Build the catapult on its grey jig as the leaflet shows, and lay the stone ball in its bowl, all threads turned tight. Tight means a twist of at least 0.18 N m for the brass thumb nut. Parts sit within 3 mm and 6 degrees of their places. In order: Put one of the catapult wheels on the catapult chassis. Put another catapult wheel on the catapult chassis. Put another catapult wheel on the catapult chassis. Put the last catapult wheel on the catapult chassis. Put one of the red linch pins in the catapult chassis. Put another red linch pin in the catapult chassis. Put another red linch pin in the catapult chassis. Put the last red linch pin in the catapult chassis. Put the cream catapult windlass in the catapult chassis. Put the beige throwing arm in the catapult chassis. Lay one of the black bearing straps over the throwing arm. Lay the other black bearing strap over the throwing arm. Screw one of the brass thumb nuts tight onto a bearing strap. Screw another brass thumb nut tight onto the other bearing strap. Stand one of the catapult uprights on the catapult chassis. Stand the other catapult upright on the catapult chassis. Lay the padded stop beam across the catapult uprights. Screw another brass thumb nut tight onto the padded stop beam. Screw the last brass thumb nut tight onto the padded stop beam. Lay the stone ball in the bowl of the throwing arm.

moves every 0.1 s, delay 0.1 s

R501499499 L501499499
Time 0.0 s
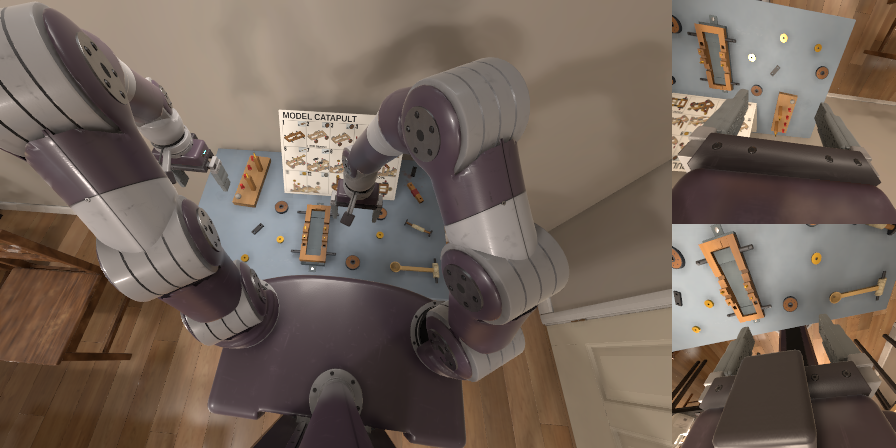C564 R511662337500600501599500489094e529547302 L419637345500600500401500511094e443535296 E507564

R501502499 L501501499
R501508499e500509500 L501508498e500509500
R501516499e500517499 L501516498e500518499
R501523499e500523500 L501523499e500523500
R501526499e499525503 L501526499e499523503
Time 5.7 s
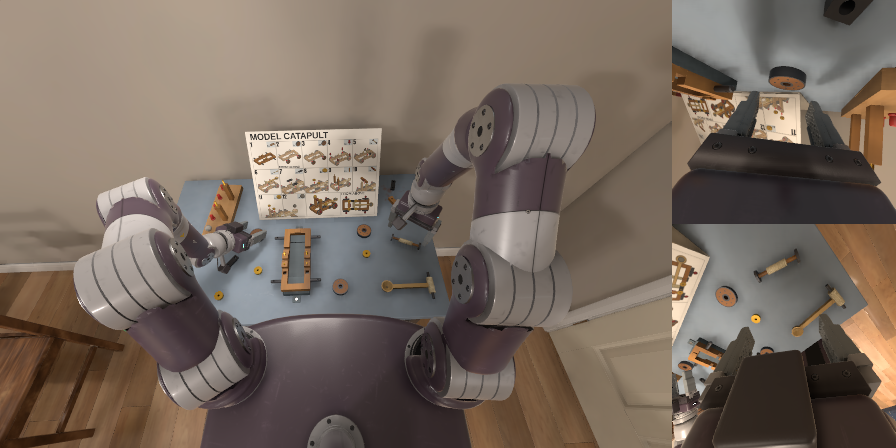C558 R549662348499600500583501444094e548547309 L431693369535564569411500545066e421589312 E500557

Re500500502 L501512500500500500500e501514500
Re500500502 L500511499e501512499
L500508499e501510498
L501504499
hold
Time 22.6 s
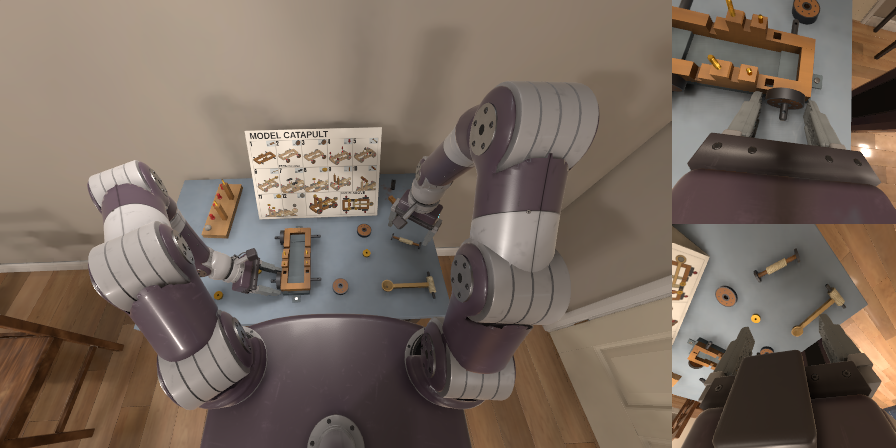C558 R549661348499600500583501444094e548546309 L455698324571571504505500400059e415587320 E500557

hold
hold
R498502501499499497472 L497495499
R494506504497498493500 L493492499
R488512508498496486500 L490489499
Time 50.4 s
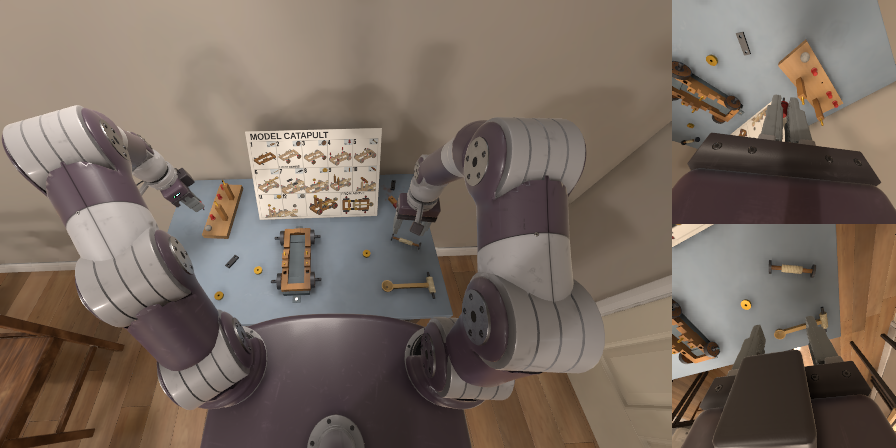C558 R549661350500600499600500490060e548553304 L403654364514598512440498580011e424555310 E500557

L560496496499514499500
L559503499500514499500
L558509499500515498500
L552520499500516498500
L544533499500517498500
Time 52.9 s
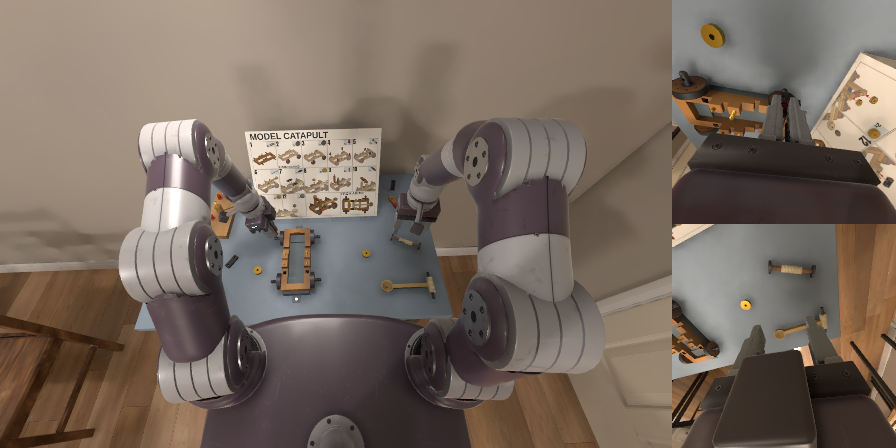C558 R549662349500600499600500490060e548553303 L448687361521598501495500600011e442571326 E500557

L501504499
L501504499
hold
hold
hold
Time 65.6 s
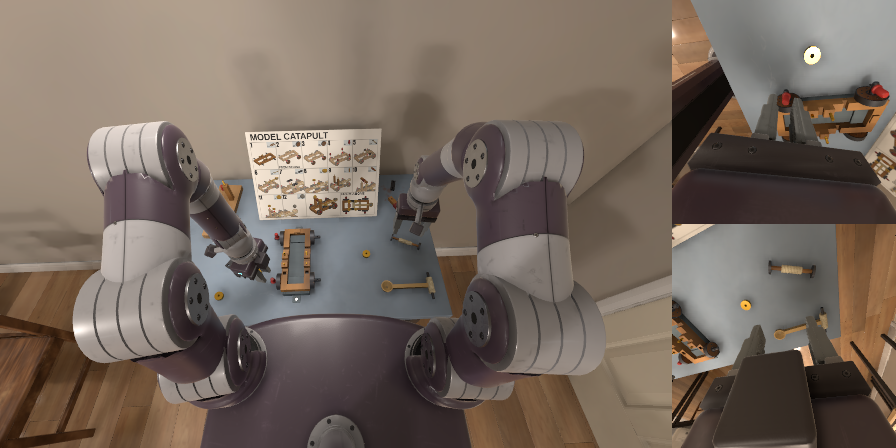C558 R549662350500600499600500490060e548553304 L447682324510599497529500596021e444557308 E500557

L498496500503520505500
L499497500502514503500
L499498500502508502500
hold
L500500499500501500500
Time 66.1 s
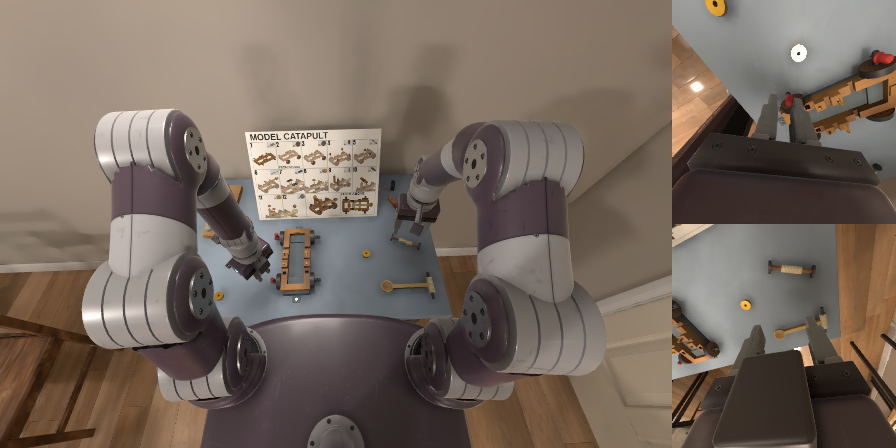C558 R549662350500600499600500490060e548553304 L446680324501600500558499581021e447555309 E500557

hold
hold
L500499499 B501500500
B509499503
L500499499 B524498507
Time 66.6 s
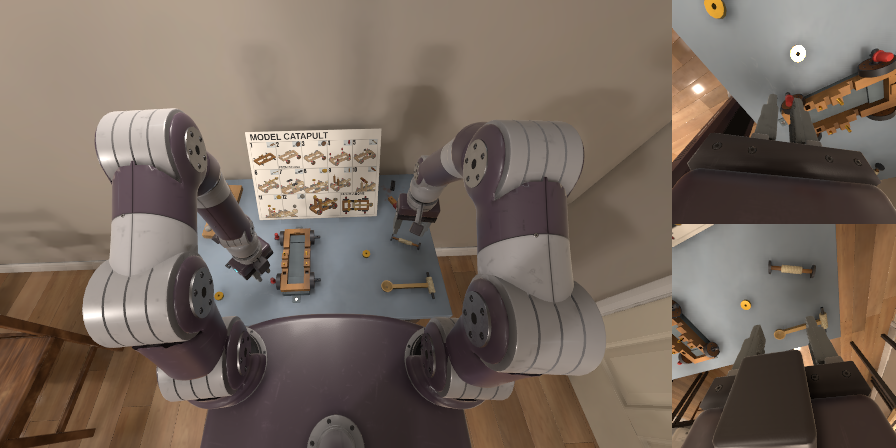C558 R549662350500600499600500490060e548553304 L446680324501600500559500581021e447555310 E500557

B537497510
B543497512
B542497512
B532497509
B516498505
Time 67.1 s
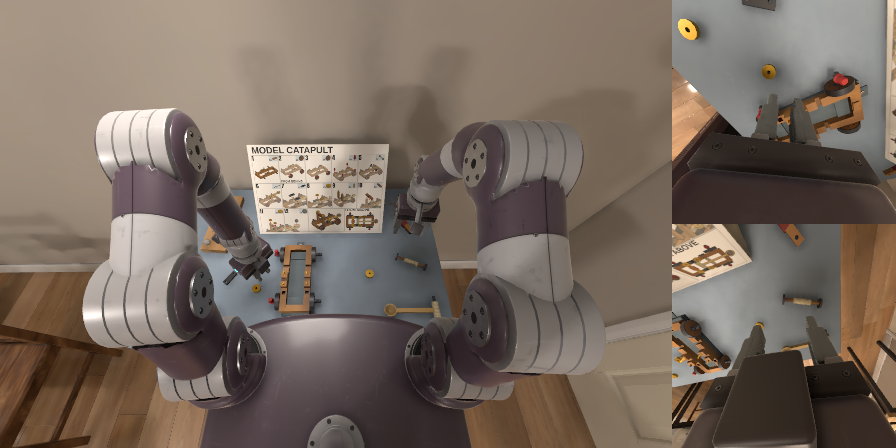C558 R549663349500600499600500490060e547553302 L446681324500600500559500581021e447555308 E500557

hold
hold
hold
hold
hold
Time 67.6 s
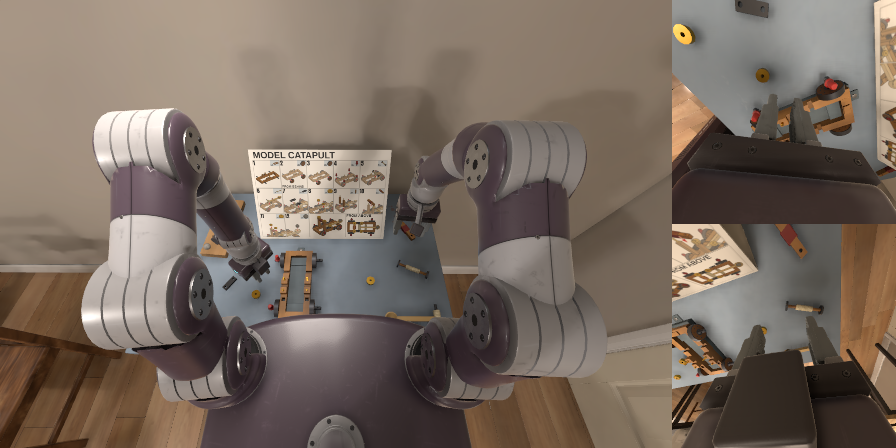C558 R549662350500600500600500490060e548553305 L446680325501600500559499581021e447555311 E500557

hold
hold
hold
hold
L498494502500498500506
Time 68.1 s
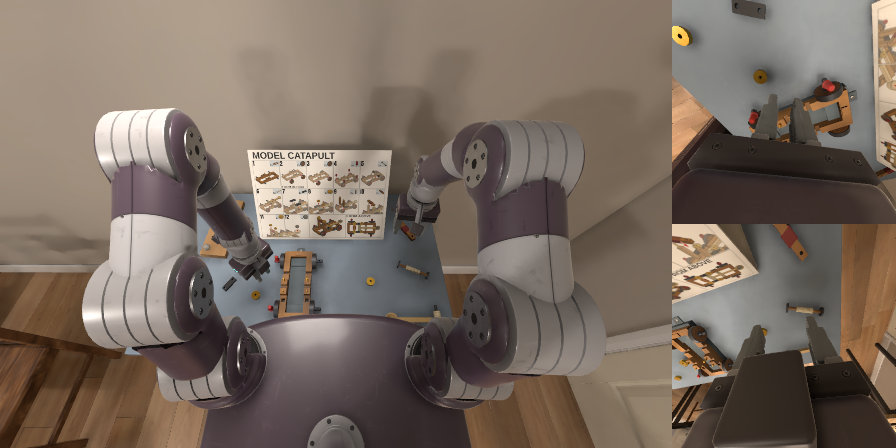C558 R549662350500600499600500490060e548553304 L446680324501600500559499581021e447555309 E500557

L496486506501495500500
L493474510501490499500
L490464514501486499500
L487454520501482498500
L484450524501480498500
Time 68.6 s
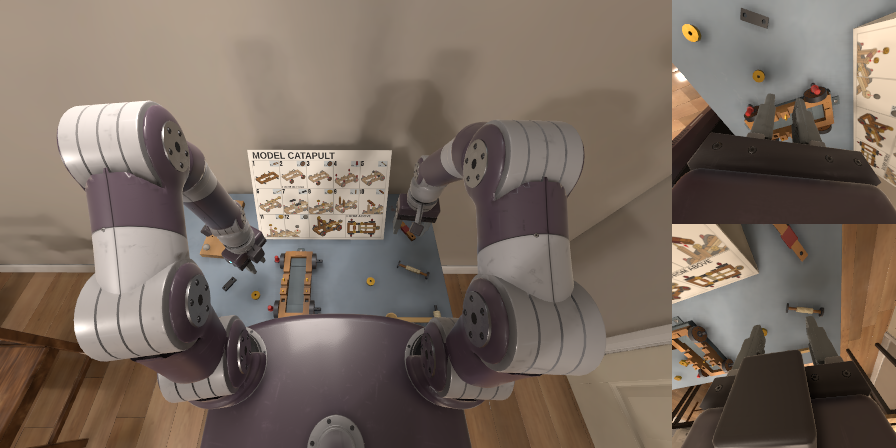C558 R549662350500600499600500490060e548553304 L443670328501600502547498588027e446547302 E500557

L480452530502478498500
L476458535502477498500
L472466541501476497500
L469476545501476497500
L466486549501477497500
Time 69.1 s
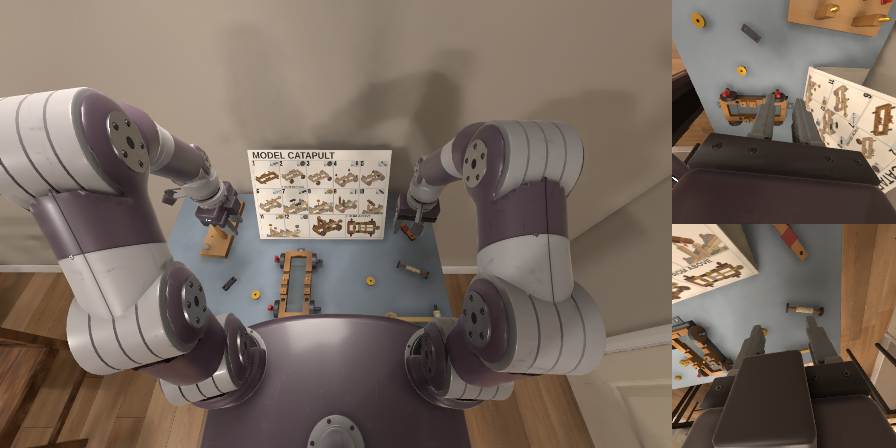C558 R549662350500600499600500490060e548553304 L431646346505600506508493599027e443540295 E500557

L465494550501478497500
L466503549501478497500
L466510549502477497500
L468521546502476497500
L471530542502476496500
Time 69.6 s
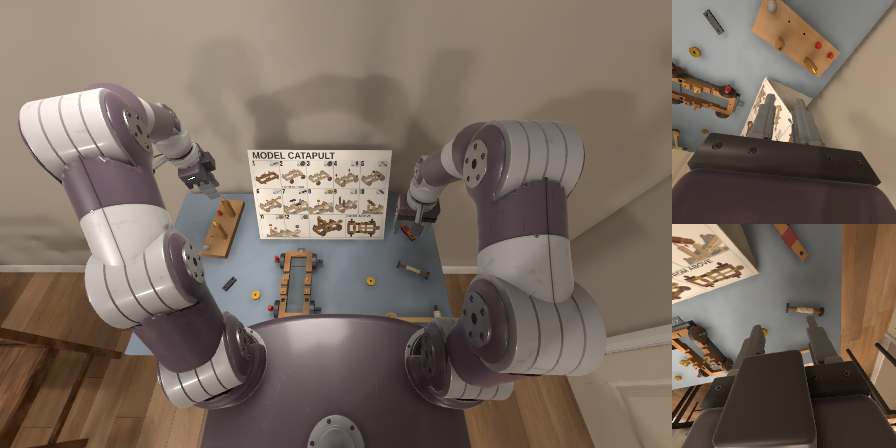C558 R549662350500600499600500490060e548553303 L413645372508599510466494594027e432552311 E500557

L475540536502477496500
L479547530501478496500
L482551526501478496500
L485553523501479496500
L489550518502483497500
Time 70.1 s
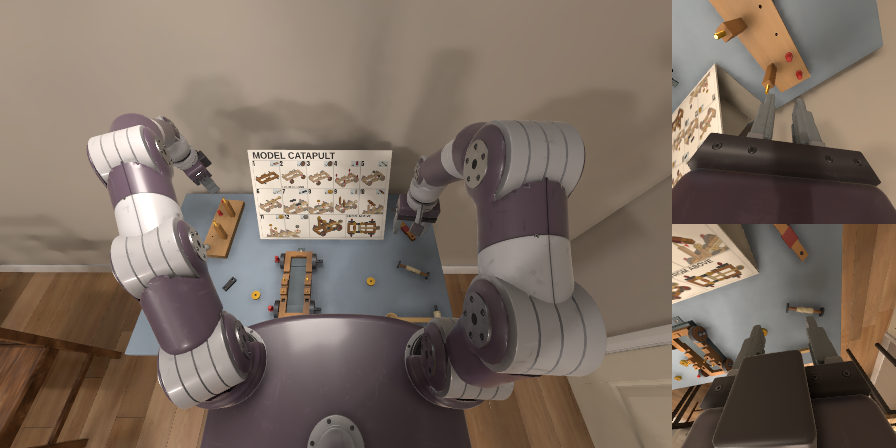C558 R549662349500600499600500490060e548553303 L400667390511598514430498571027e421577327 E500557

L492545513502487498500
L495532506
L498520502501498500500
L500509500
hold
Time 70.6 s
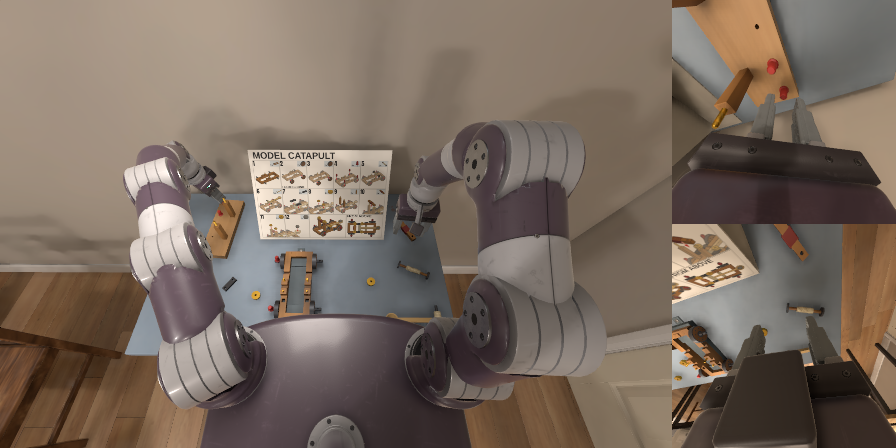C558 R549662349500600499600500490060e548553303 L396687396512598517418501557027e417597332 E500557

hold
hold
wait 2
L502498499
hold
hold
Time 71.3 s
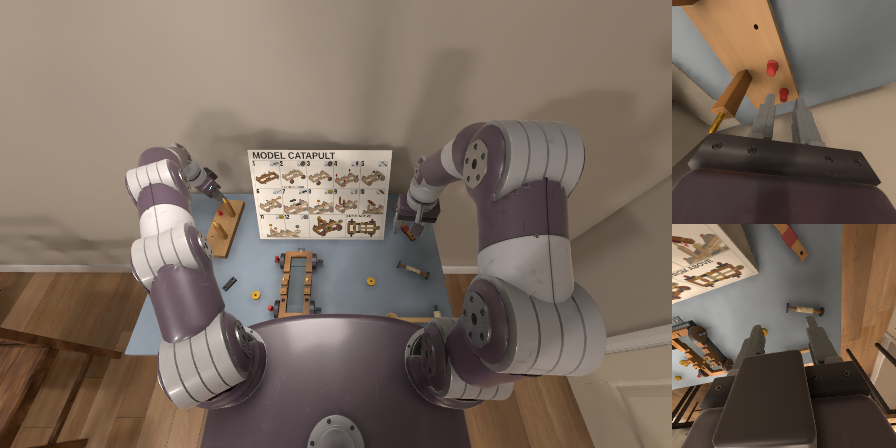C558 R549662349500600499600500490060e548553303 L396688396512598517418500557027e417598332 E500557

hold
L500503499500499501500
L500508498
L500511498
L500512498
L500512498
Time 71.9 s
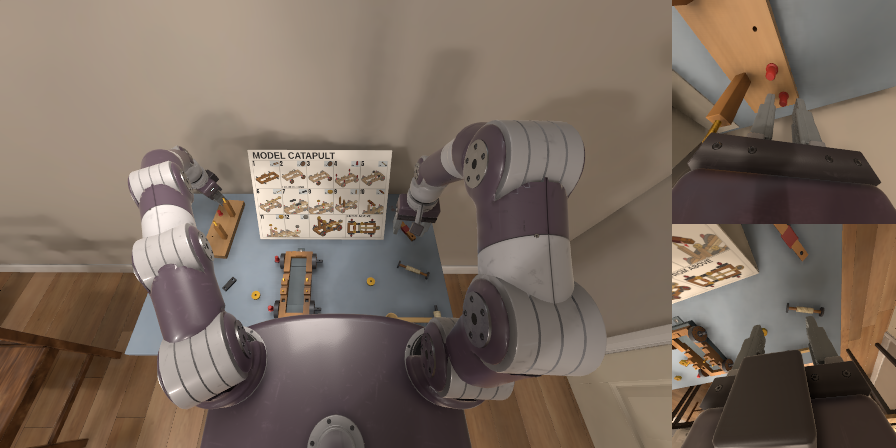C558 R549662349500600499600500490060e548553303 L396691396511598517417500556027e417600332 E500557

L500509499
hold
L501500499501500501500
L501499498501500500473
hold
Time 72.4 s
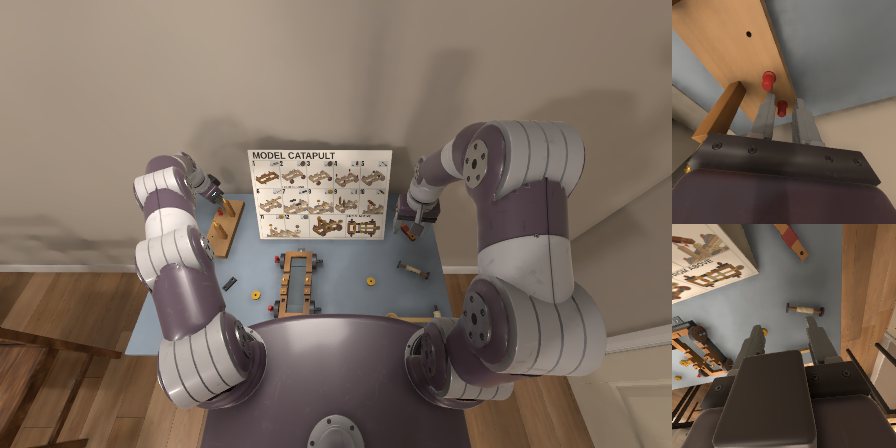C558 R549662349500600499600500490060e548553303 L396695396511598517417499556027e417603333 E500557

L501498499500500500500
hold
hold
hold
L500494499
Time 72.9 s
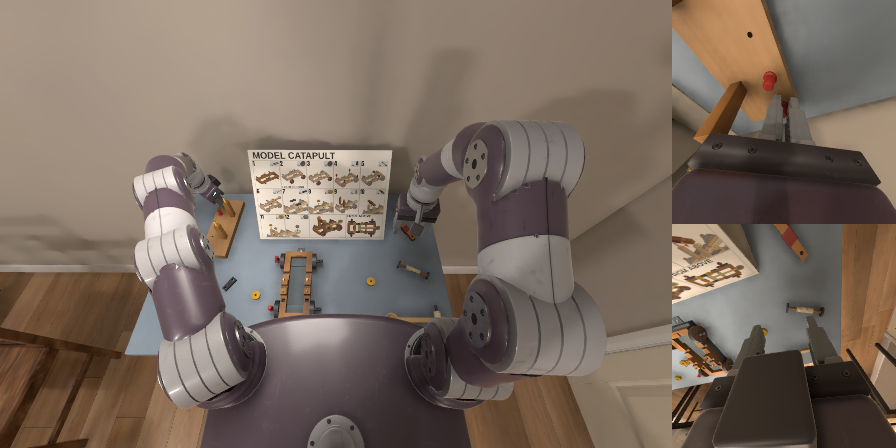C558 R549662349500600499600500490060e548553303 L396695396511598518417499556011e416603333 E500557

L500488499
L501483499
L501479498
L501473495499496500500
L502466490498492500500
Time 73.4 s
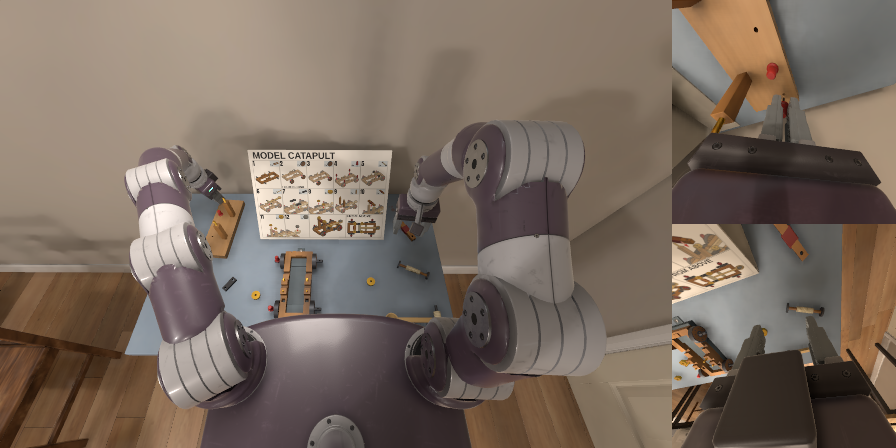C558 R549662349500600499600500490060e548553303 L396688396511598518417499556011e417597332 E500557

L503455483497486500500
L504447476496480500500
L510444471495475499500
L518447469495473499500
L531457468495472500500
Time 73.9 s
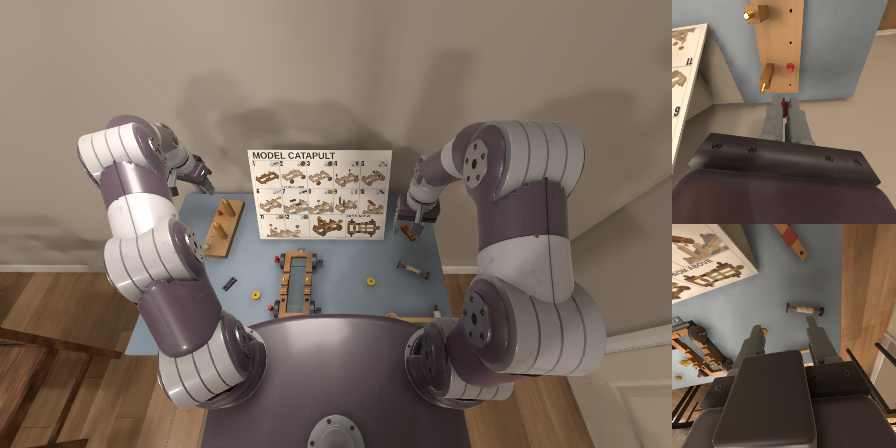C558 R549662349500600499600500490060e548553303 L399662385505599516403501524011e421572324 E500557

L542468467495471500500
L550481469496472500500
L556491471496473500500
L558497472497475500500
L558499473498476500500
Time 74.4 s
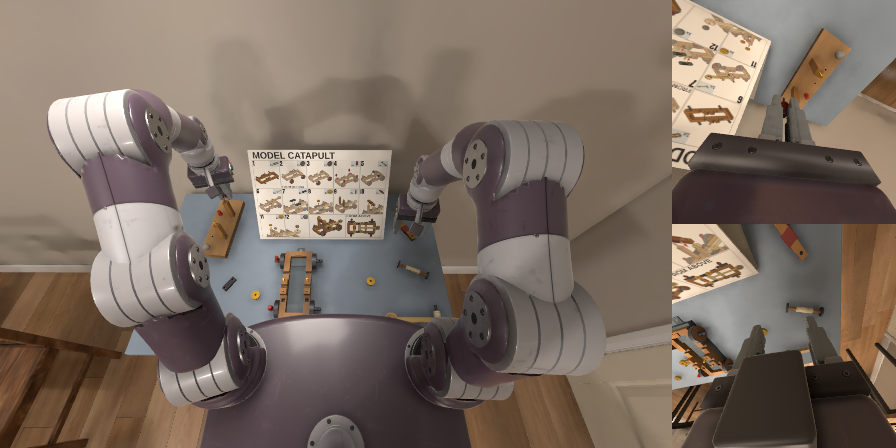C558 R549662350500600499600500490060e548553304 L423651370497599511404500472011e437551311 E500557

L558500473498476500500
L558499473498476501500
L559499473499476501500
L558500473500476501500
L557502473500475501500
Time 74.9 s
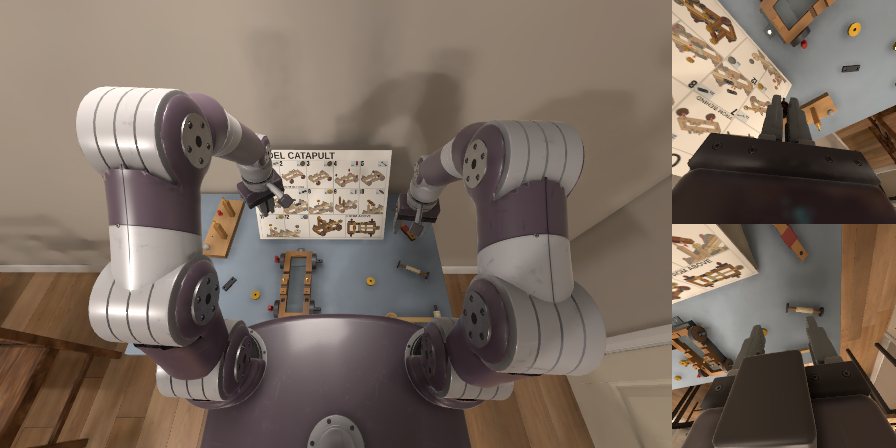C558 R549662350500600499600500490060e547553304 L454651356490599508426498433011e454545303 E500557

L557505474500474501500
L554516475501472502500
L547528478502471502500
L535543482502470502500
L523553488502471502500
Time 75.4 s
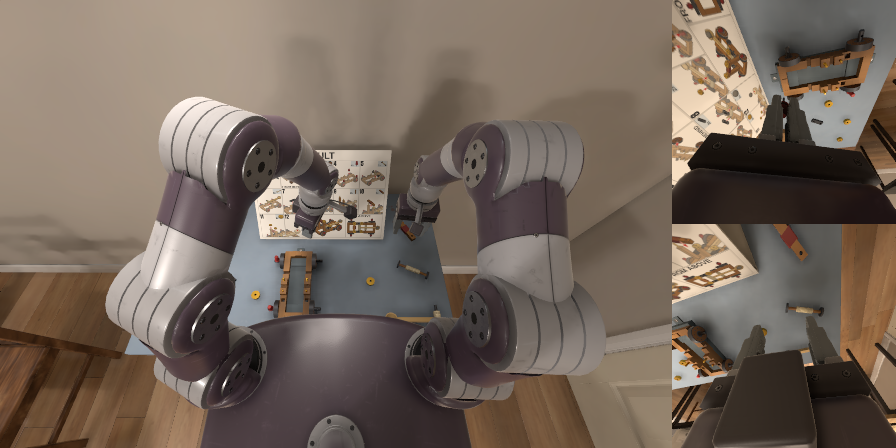C558 R549662350500600499600500490060e547553304 L482659345483598503468498405011e470548302 E500557

L512554492503476502500
L505549495503483502500
Re500501500 L501535497502491501500e513525517
L500522498e508516511
L500510499501499499500e503508505
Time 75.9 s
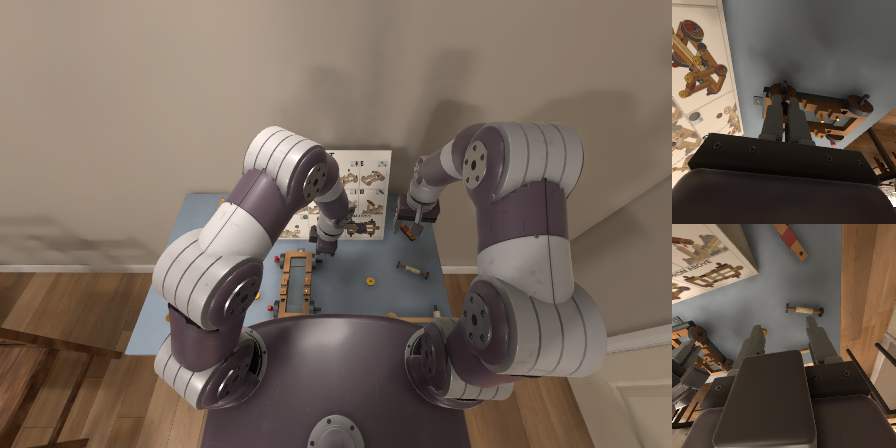C558 R549662350500600499600500490060e547554303 L487684342478598499500499400011e482566313 E500557

Le500503501
hold
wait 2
L500500499
L499501499
hold
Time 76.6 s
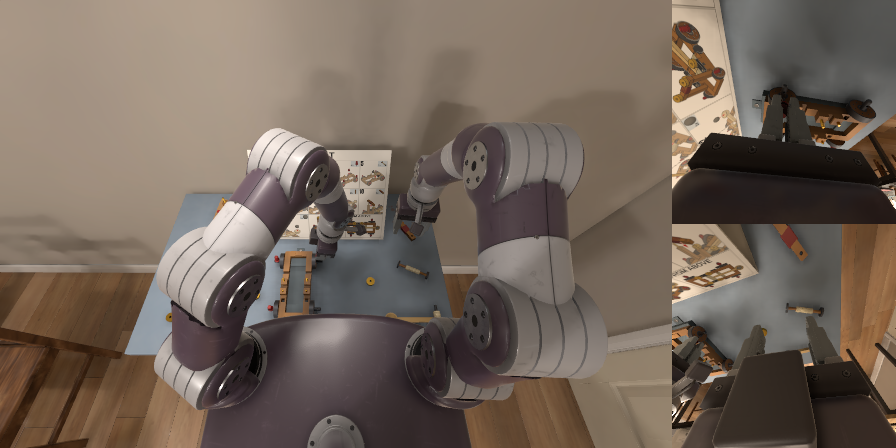C558 R549662350500600499600500490060e547554303 L487685342479598500501500400011e483567314 E500557

hold
hold
L500503500501500500500
L501506500
L501506499
L500504499
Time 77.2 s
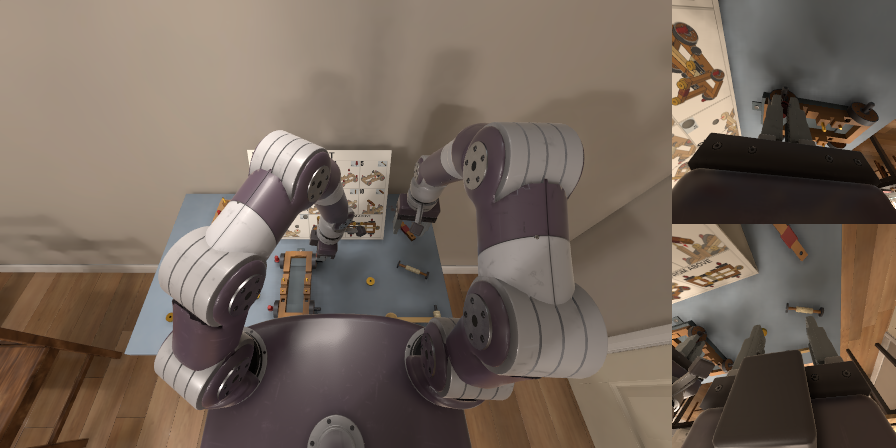C558 R549662350500600499600500490060e547554303 L487687342479598501501501400011e484568315 E500557

L499504499
L499504499
hold
hold
hold
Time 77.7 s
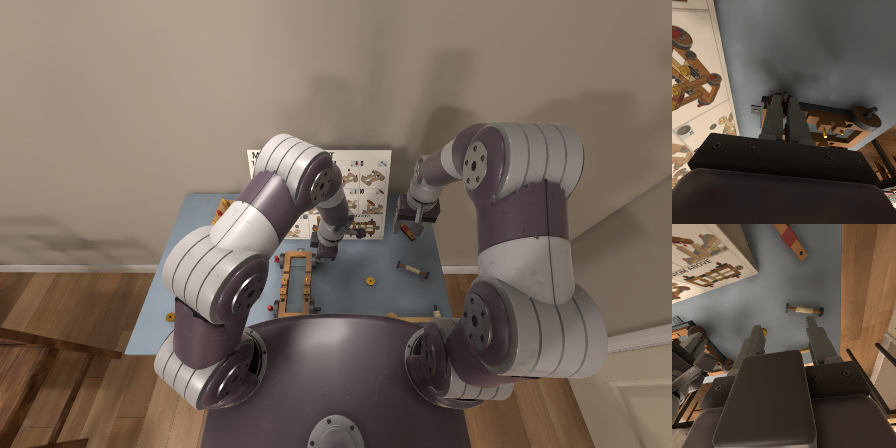C558 R549662350500600499600500490060e547554303 L487690342479598501501501400011e484570316 E500557

hold
hold
hold
L499499499
hold
hold
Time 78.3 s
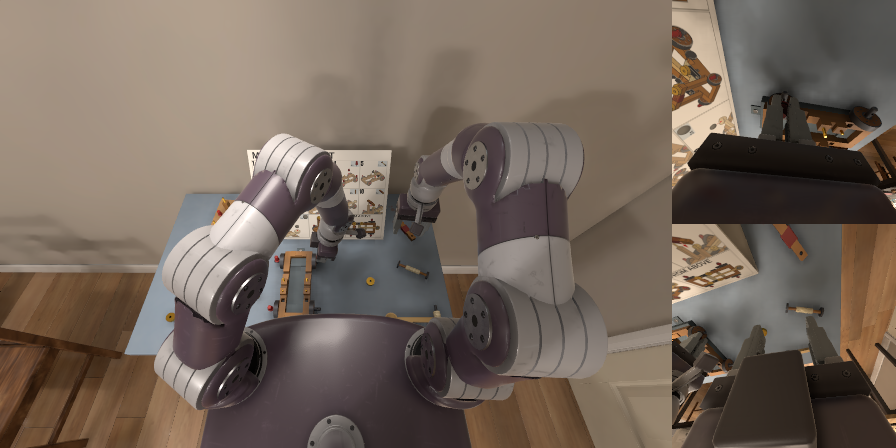C558 R549662350500600499600500490060e547554303 L487690342479598501501501400011e484570316 E500557

L499502499
L499505500
L499507500
L499507499
hold
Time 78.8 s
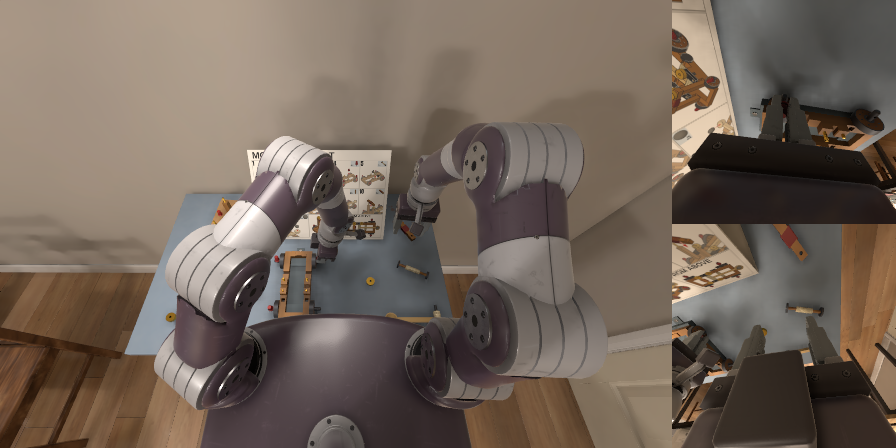C558 R549662350500600499600500490060e547554303 L487692342479598501501501400011e484572317 E500557

L498500499500500500510
hold
hold
hold
hold
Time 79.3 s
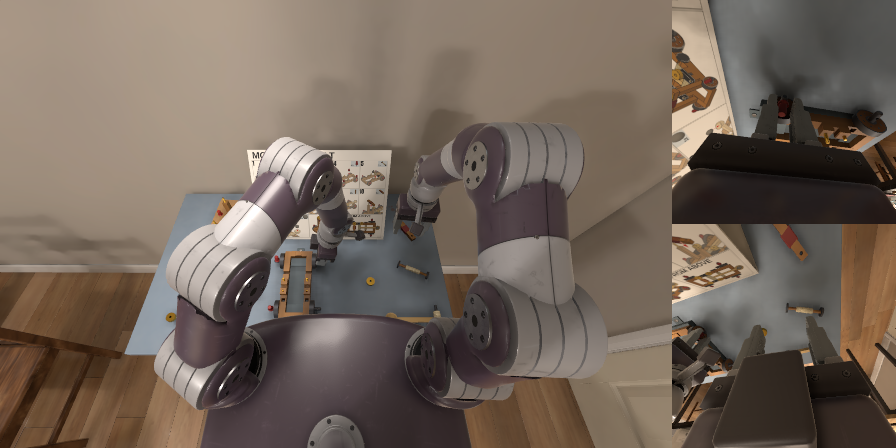C558 R549662350500600499600500490060e547554303 L487693342479598500501501400021e485573317 E500557

hold
L501495499
L502490499
L502486499
L502483499500501500506
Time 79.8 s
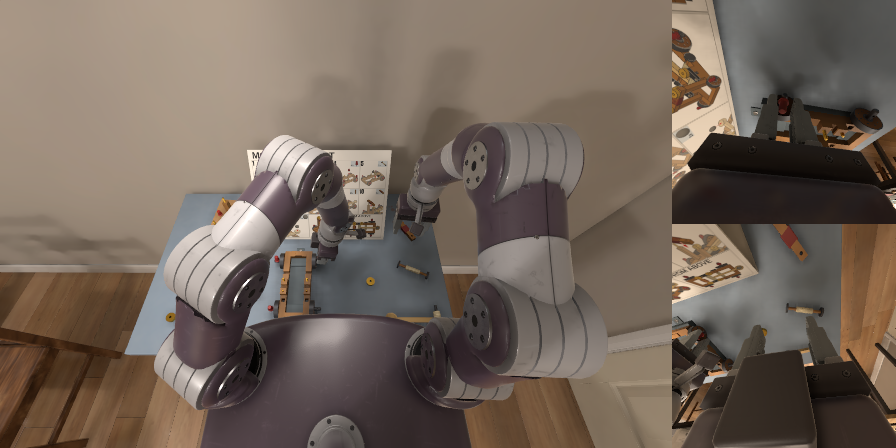C558 R549662349500600499600500490060e547554303 L487690342479598501501501400021e484571316 E500557

L502476500500503499500
L500470500499508499500
L490462503498517498500
L479457506497526497500
L465464511496531496500
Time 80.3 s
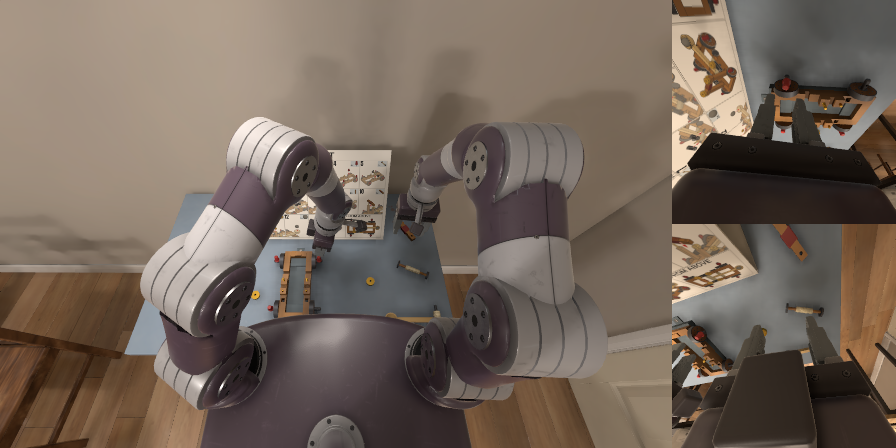C558 R549662350500600499600500490060e547554303 L485674343482598503482500402027e480560310 E500557

L453475514497533496500
L446486516498531497500
L444494517499529498500
L444498516499528498500
L443499517500528499500
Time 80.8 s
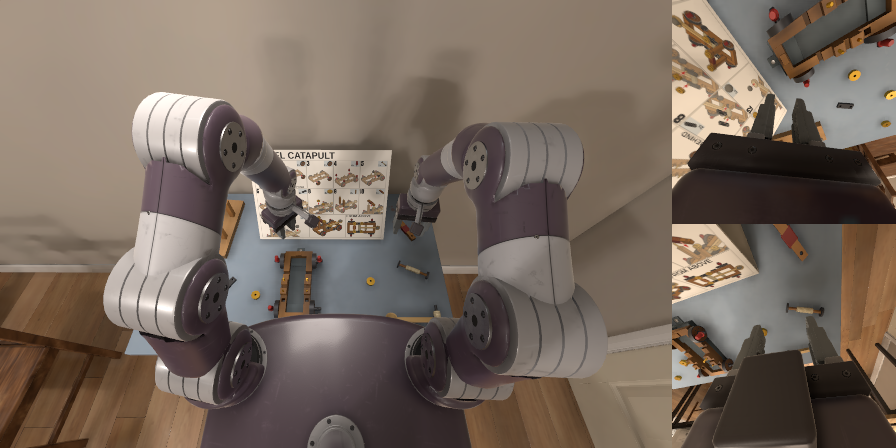C558 R549662350500600499600500490060e548554303 L460664351492599507431499428027e461550308 E500557

L443500517501527499500
L443499517501527499500
L442500516502527500500
L442500517503527500500
L442501518503527500500
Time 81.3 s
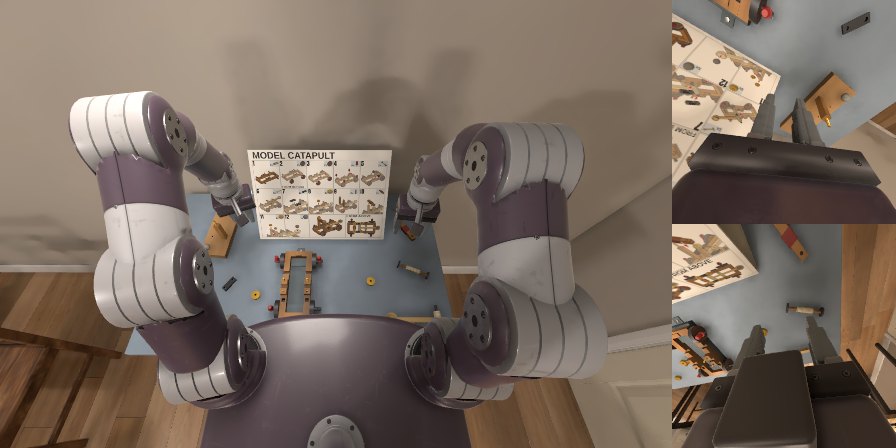C558 R549662350500600499600500490060e548553303 L429664360499599511404503470027e442552312 E500557

L443502520503528500500
L446508523504530500500
L451515527505532500500
L461525533505532501500
L472533536506530501500
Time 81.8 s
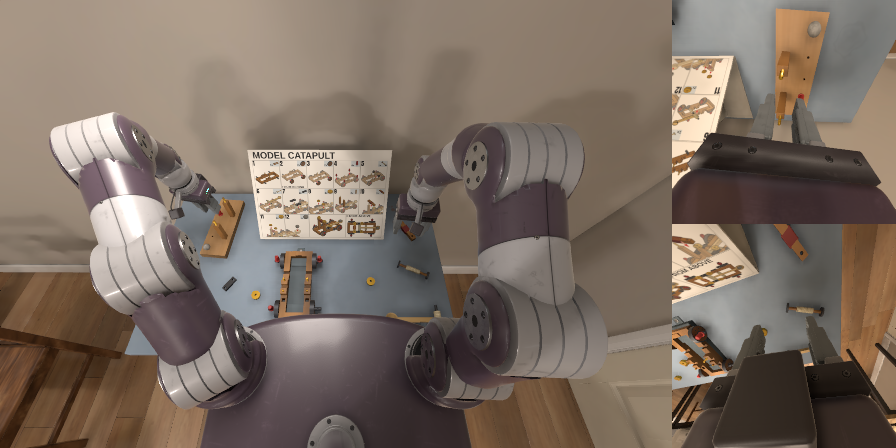C558 R549662350500600499600500490060e548553303 L401669373508599514404504526027e423563318 E500557

L484538530506524501500
L493537523505517501500
L498528512503509501500
L500518504
L501509500
